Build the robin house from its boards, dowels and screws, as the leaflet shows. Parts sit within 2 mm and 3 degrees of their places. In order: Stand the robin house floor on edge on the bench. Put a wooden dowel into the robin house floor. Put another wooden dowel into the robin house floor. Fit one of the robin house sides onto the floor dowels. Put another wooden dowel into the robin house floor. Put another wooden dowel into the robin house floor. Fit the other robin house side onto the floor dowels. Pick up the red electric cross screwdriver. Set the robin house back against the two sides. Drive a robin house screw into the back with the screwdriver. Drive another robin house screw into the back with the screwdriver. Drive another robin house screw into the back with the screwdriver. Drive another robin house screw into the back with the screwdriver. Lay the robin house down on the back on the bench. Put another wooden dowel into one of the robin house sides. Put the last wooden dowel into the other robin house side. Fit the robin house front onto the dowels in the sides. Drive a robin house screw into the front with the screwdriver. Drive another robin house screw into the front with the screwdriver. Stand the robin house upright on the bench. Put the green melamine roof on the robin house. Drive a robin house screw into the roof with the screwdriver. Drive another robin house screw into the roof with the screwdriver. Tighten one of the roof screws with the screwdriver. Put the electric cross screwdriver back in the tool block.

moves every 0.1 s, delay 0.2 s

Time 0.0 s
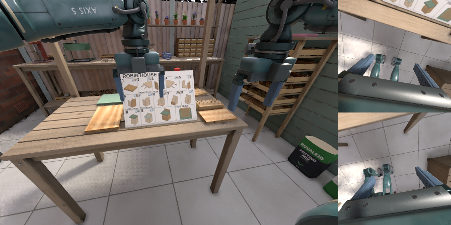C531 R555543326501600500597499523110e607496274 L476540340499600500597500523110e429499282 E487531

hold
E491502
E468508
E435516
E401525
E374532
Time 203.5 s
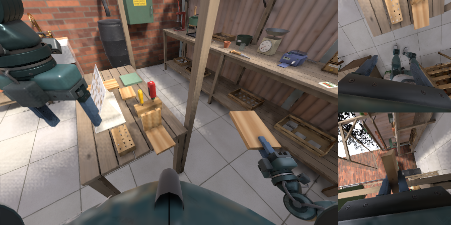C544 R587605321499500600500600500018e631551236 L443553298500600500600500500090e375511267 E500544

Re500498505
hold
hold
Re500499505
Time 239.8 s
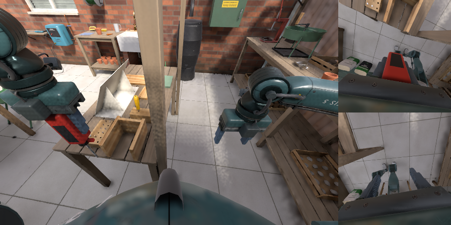C544 R548589307499600500600501500080e617537277 L437563299501600500600499500042e369518265 E500544

B503465541
B503466540
B503468538
B502471535
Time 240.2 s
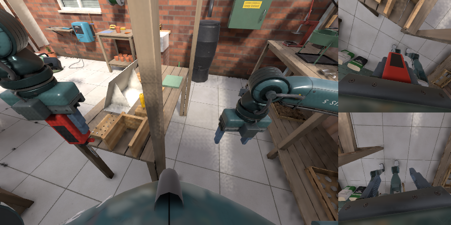C544 R548589307499600500600501500080e618537277 L437563299501600500600499500042e370518265 E500544

B502473532
B502476528
B502478525
B501482522
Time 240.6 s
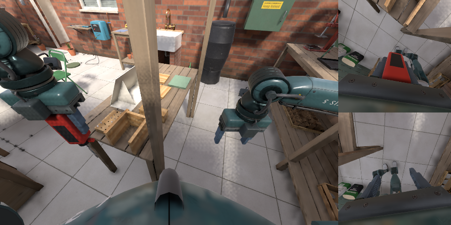C544 R548589307499600500600501500080e618537278 L436563299501600500600499500042e370518264 E500544

B501485519
B501488515
B500491511
B500494507
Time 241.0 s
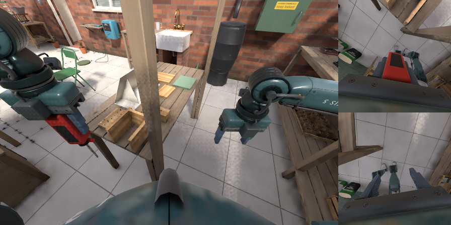C544 R548589307499600500600501500080e618537278 L436563299501600500600499501042e370518263 E500544

hold
B500498502
B500496504
B500492508
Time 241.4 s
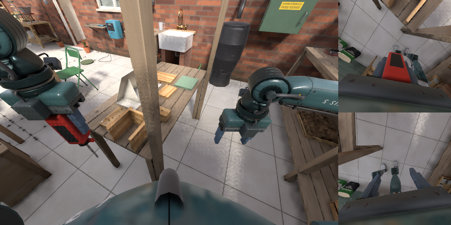C544 R548589307499600500600501500080e618537279 L436563299501600500600499501042e371518263 E500544

B501489512
B501486517
B501483520
B501479523
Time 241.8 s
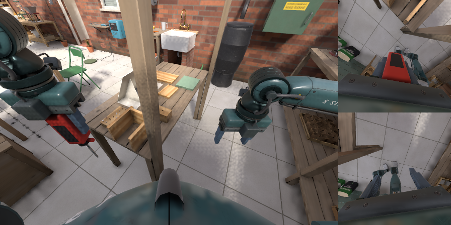C544 R548589307499600500600501500080e618537278 L436563299501600500600499500042e370518263 E500544

B502476527
B502475530
B502473532
B502470535
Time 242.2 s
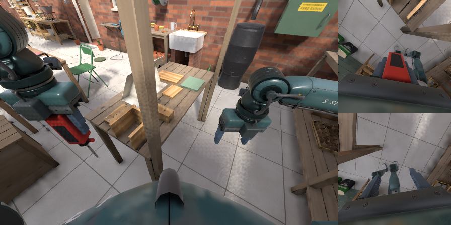C544 R548589307499600500600501500080e618537278 L436563299501600500600499500042e370518264 E500544

B503467538
B503465540
B503464541
B503463543
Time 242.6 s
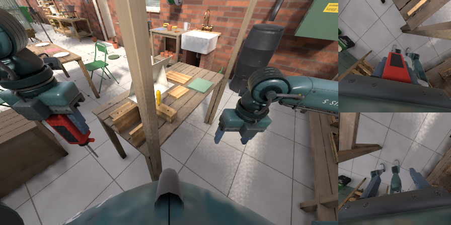C544 R548589307499600500600501500080e617537277 L436563299501600500600499500042e369518265 E500544

B504462544
B504461546
B504460546
B503460546
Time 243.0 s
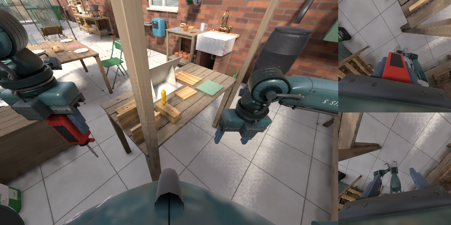C544 R548589307499600500600501500080e618537277 L436563299501600500600499500042e369518265 E500544

B503460546
B504459547
B504460547
B504461546
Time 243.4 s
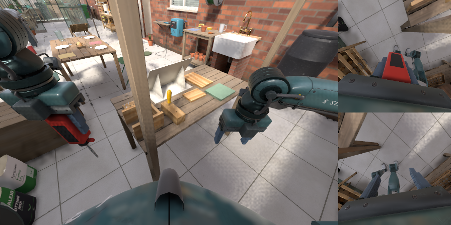C544 R548589307499600500600501500080e617537277 L436563299501600500600499500042e369518265 E500544

B503462545
B503462543
B503464540
B503467538
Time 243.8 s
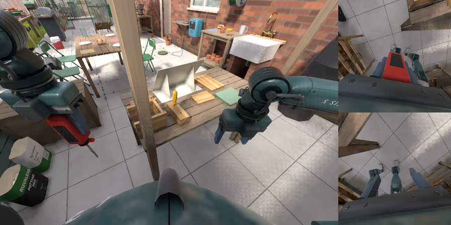C544 R548589307499600500600501500080e618537277 L437563299501600500600499500042e369518265 E500544

B503469537
B502471534
B502473532
B502475528
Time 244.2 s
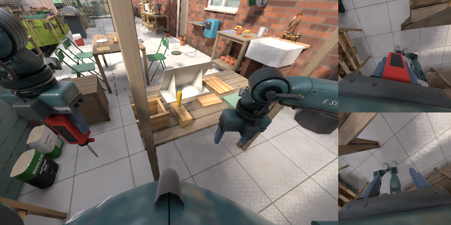C544 R548589307499600500600501500080e618537277 L436563299501600500600499500042e370518264 E500544

B502478525
B501481522
B501484519
B500488514
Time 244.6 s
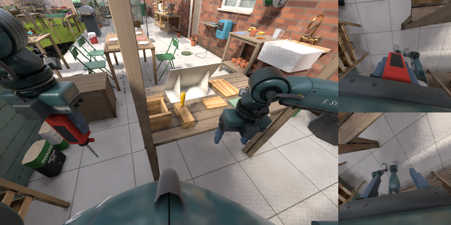C544 R548589307499600500600501500080e618537278 L436563299501600500600499501042e370518264 E500544

B500491510
B500494507
hold
B500498501
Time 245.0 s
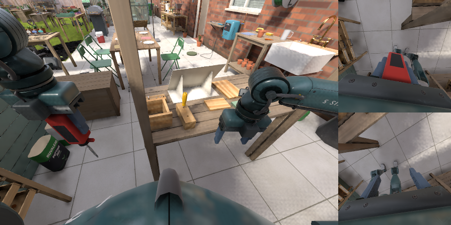C544 R548589307499600500600501500080e618537279 L436563299501600500600499501042e370518263 E500544

B501496501
B501492503
B501487504
B501483505
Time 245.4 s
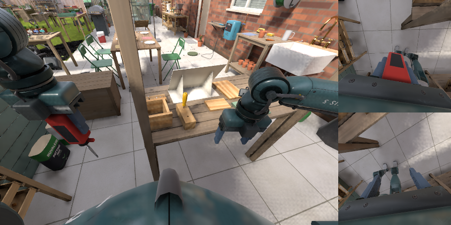C544 R548589307499600500600501500080e619537279 L437563299501600500600499500042e371518263 E500544

B501480506
B501477507
B502474508
B502472509
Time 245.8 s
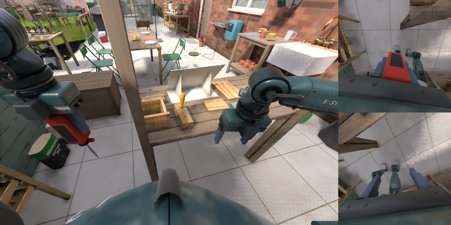C544 R548589307499600500600501500080e618537279 L436563299501600500600499500042e370518263 E500544

B502469510
B502467511
B503464511
B503463512
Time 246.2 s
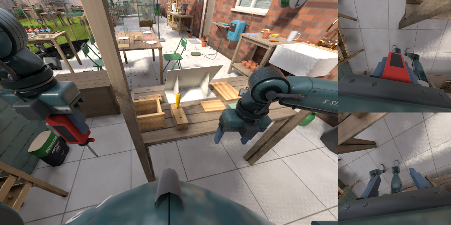C544 R548589307499600500600501500080e617537278 L437563299501600500600499500042e369518263 E500544

B503462512
B503461512
B503461512
B503460513
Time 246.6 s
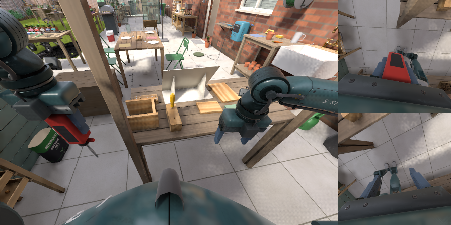C544 R548589307499600500600501500080e617537278 L437563299501600500600499500042e369518263 E500544

B502460513
B502460512
B503462512
B503463511
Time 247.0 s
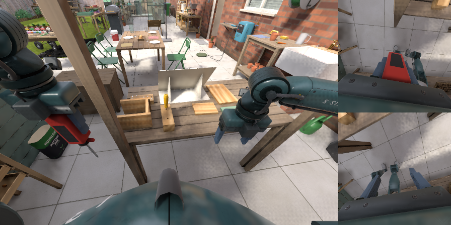C544 R548589307499600500600501500080e617537278 L437563299501600500600499500042e369518263 E500544

B503465511
B502466511
B502469510
B502471509
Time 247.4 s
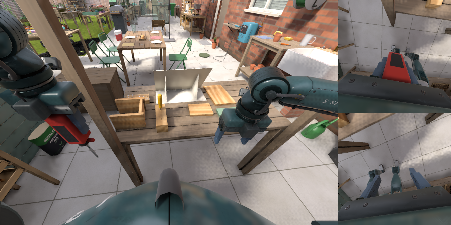C544 R548589307499600500600501500080e617537278 L436563299501600500600499500042e369518263 E500544

B502474508
B501477507
B501481506
B501484505
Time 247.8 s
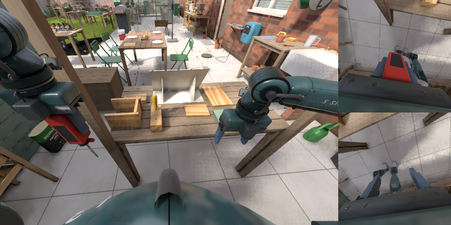C544 R548589307499600500600501500080e617537278 L436563299501600500600499500042e369518263 E500544

B501488504
B501492503
B500495501
hold
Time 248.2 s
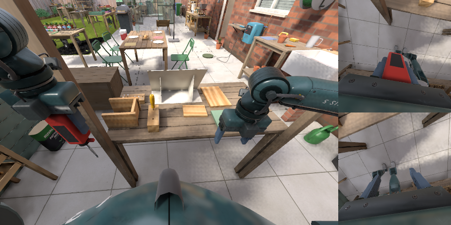C544 R548589307499600500600501500080e618537279 L436563299501600500600499501042e370518263 E500544

hold
hold
hold
hold
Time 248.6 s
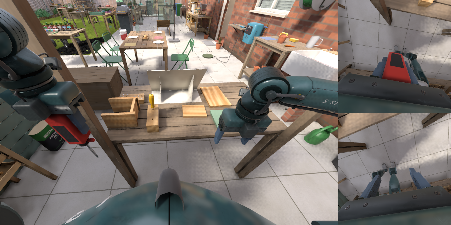C544 R548589307499600500600501500080e619537279 L436563299501600500600499500042e371518263 E500544

hold
R500502505500502500500 L506499502
R499504513501504500480 L513499505
R497509524502507501500 L524499510
R496512534502509501500 L534499515
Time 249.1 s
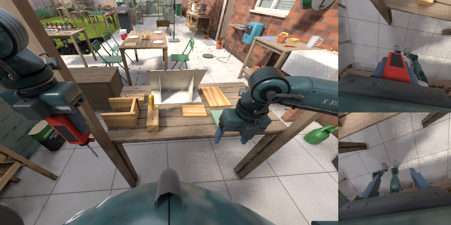C544 R548590307499600500600501499080e619537279 L437563300501600500600499501042e371518264 E500544

R496514543503511501500 L542499518
R496516549504513500500 L547499520500500500500e539478539
R496517551505513499500 L549499521e543480537
R495517551506512498500 L548499521e544485534
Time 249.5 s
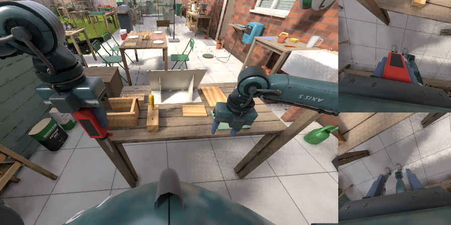C544 R546594321498600503599503487060e614539285 L451563305500600500600500500042e380511276 E500544

R495518552507510498500 L545499519e542490529
R495517553509510497500 L539499517e538493523
R496517552509509496500 L529498512500500500500
R496516551510508495500 L517498507
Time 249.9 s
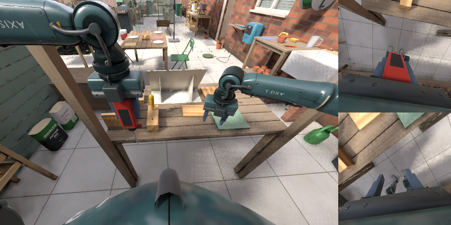C544 R544601342501599511595502470060e605542294 L471563314500600500600500500042e398505291 E500544

R496515552511508494500 L507499504
R497515551511508493500 L502499501
R497514547511507494500
R498512540510505495500
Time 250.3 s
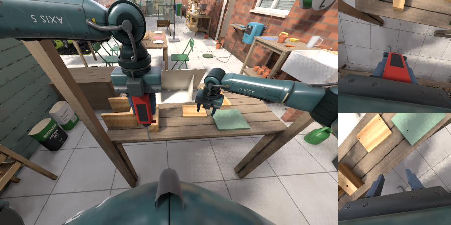C544 R542608364510597524591501458060e593545302 L479563317500600499600500500042e407504295 E500544

R499508530508503496500 L500499500
R499505519505502497500
R499502509503501498500
hold
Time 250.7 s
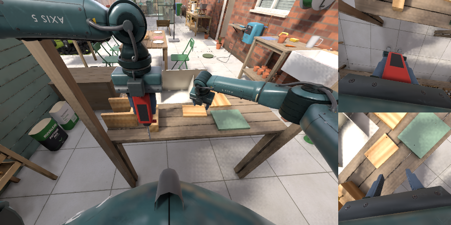C544 R541613381519592535587500451060e580548308 L480563317500600500600500500042e407504296 E500544

hold
hold
B501497500
B504492499
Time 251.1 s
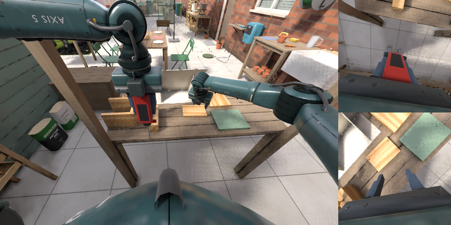C544 R540614383521591537587500450060e578549308 L479563317500600500600500500042e407504296 E500544

B507485498
B510479498
B512474498
B513471497
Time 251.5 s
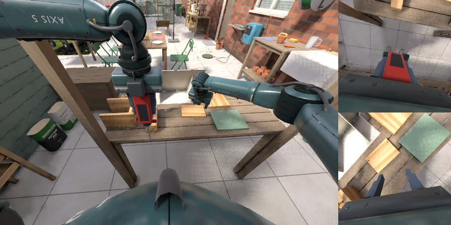C544 R541614384521590537587500450060e578549309 L480563317500600500600500500042e407504296 E500544

B515467496
B516465496
B517463496
B516464497
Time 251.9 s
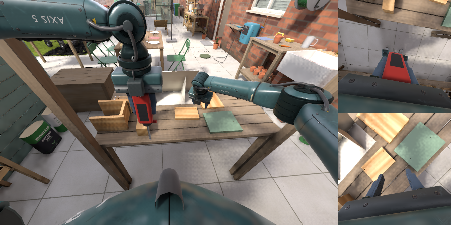C544 R541614384521591537587500450060e578549308 L480563317500600500600500500042e407504296 E500544

B516464497
B515466497
B514470496
B512474497
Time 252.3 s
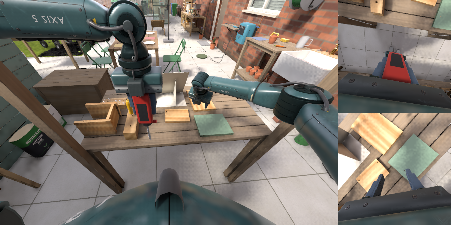C544 R541614384521591537587500450060e578549308 L480563317500600500600500500042e407504296 E500544

B510478498
B507484499
B505490499
hold
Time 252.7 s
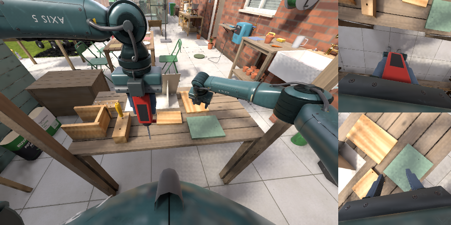C544 R540614383521591537587500451060e578549308 L479563317500600499600500500042e407504295 E500544

B508500499
B519502499
B534503499
B546504499
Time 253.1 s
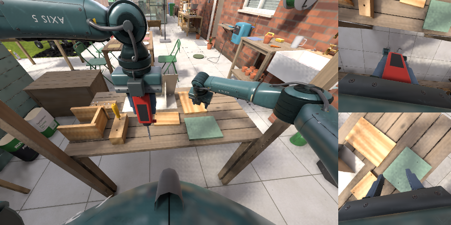C544 R540614384521591537587500451060e578549309 L479563317500600500600500500042e407504296 E500544

B556504498
B561505497
B563505497
B561505498
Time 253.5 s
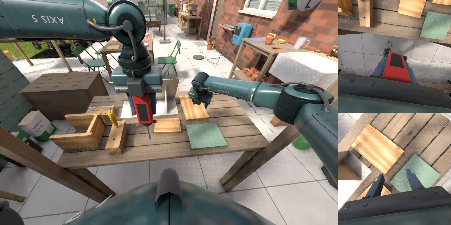C544 R541614384521591537587500451060e578549308 L479563317500600500600500500042e407504296 E500544

B555504499
B547504499
B535503499
B521502499
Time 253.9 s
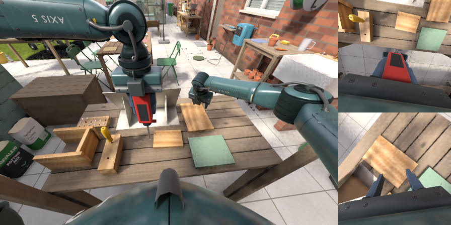C544 R541614383521591537587500450060e578549308 L479563317500600499600500500042e407504295 E500544

hold
L500497497501500500500
hold
L500499500
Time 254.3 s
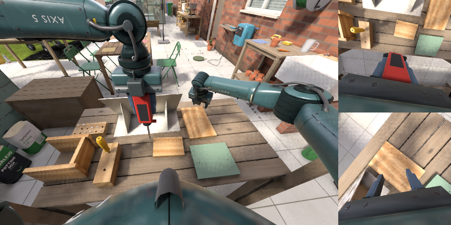C544 R541614383521591536587500450060e578549308 L479563317500600499600500500042e407504295 E500544

hold
hold
hold
hold
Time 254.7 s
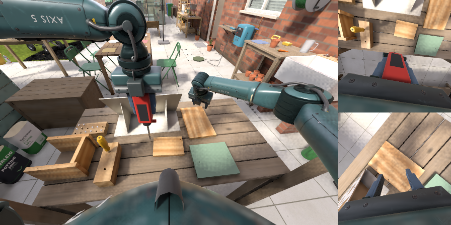C544 R540614383521591537587500451060e578549308 L479563317500600500600500500042e407504295 E500544

R500503500 L500502500
R500510500e500509500 L500509500e500509500
R500518500e500518500 L500517500e500518500
R500524500e500524500 L500523500e500523500
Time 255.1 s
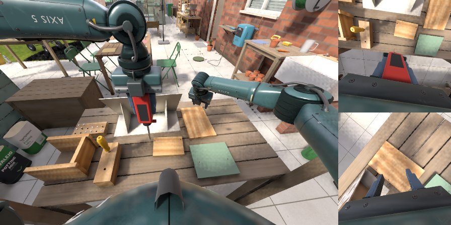C544 R541614384521591537587500450060e578549308 L479563317500600500600500500042e407504296 E500544

R500526500e499524500 L500525500e500523501
R500523500e499522500 L500522500e500521500
R500520500e500520500 L500519500e500520500
R500519500e500520500 L500518500e500520499
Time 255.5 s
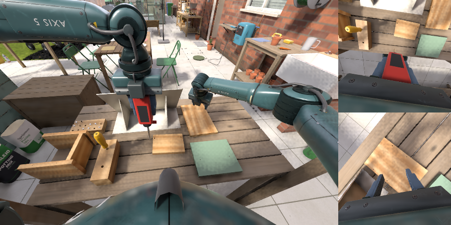C544 R541616383521591537587500450060e578550308 L479564317500600500600500500042e407504296 E500544

R500520500e500521500 L500519500e500521499
R500517500e501520500 L500517500e500520498
R500510500e501514500 L500510500e500514499
hold
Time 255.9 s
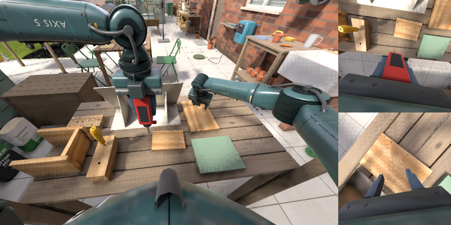C544 R540615384521591537587500450060e578549308 L479564317500600500600500500042e407504296 E500544

hold
hold
hold
hold
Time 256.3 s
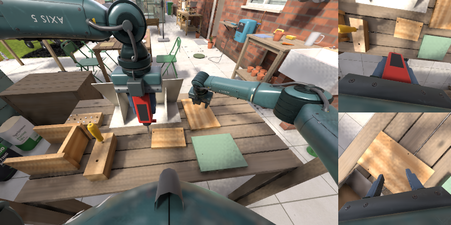C544 R540614384521591537587500451060e578549308 L479563317500600500600500500042e407504296 E500544

R501504500
R503509500
R505516500500501500500
R507521500
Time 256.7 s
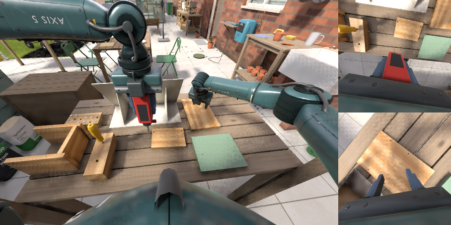C544 R541614384521591537587500450060e578549308 L479563317500600500600500500042e407504296 E500544

R508525499500501500500
R508524500500501500500
R506519500
R504511500
